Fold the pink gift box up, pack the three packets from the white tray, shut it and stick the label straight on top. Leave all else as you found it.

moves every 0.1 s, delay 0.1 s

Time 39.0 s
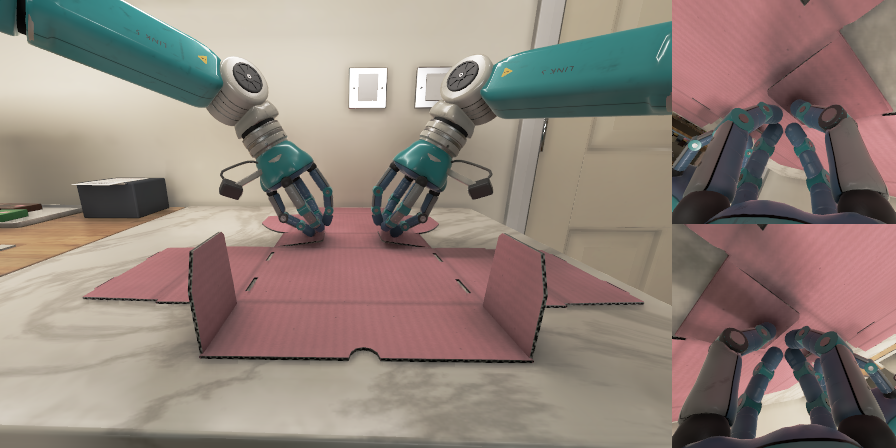C515 R520525356448585502415448503016t500481627i511500623m500510623r489500623e580483290 L494526355552585499415552503015t500518626i511500624m500489623r489500623e418462305 E506515

R502476500500500504500t500503499 L497476500500500496500t500498500
R505472499500500504500t500505498 L495471498500500496500t500496499
R507473498500500505500t500505497 L494472498500500495500t500495498
R509475499500500506500t500505497 L491476500499500494500t500495498
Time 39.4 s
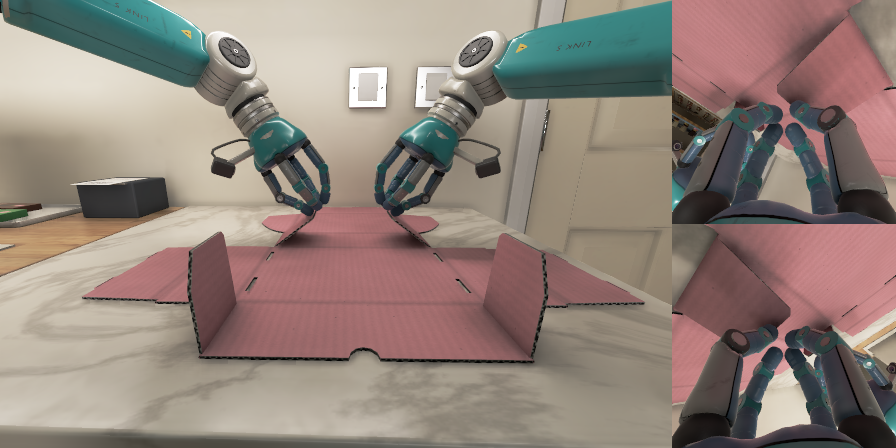C515 R522515355442582502418442503011t500485625i511500623m500510623r489500623e583479290 L492515355558582499418558503012t500514625i511500624m500489623r489500623e413459303 E506515

R511476500500500506500 L489476500499500494500t500496498
R512477499500500506500 L488478499500500494500
R507485498t500501500 L492485499
R503495499 L497495499500500499500
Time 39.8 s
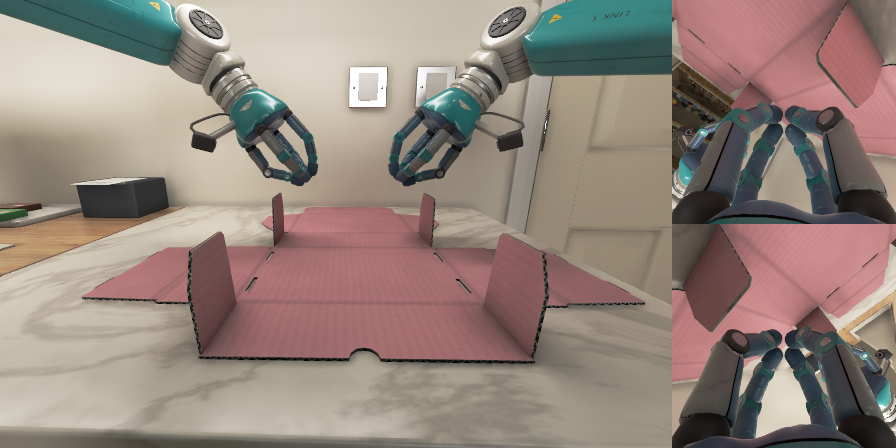C515 R526506355436577502423436503008t500488623i511500623m500510623r489500623e588477289 L488507355564577498423564502008t500511623i511500624m500489623r489500623e407457301 E506515

hold
hold
hold
hold
R523497494500500498500 L476497495500500502500
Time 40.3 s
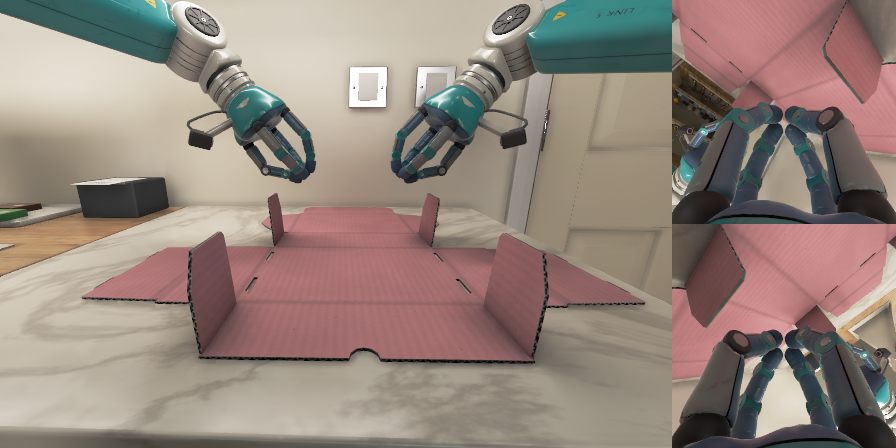C515 R526506355436577502423436503008t500489623i511500623m500510623r489500623e588477288 L488506355564577498423564502008t500511623i511500624m500489623r489500623e407457301 E506515

R545495488500500496500 L454495490500500504500
R552495482500500495500 L448495485501500505500
R548498479500500495500 L452498481500501506500
R546502473500500494500 L454502475499501506500
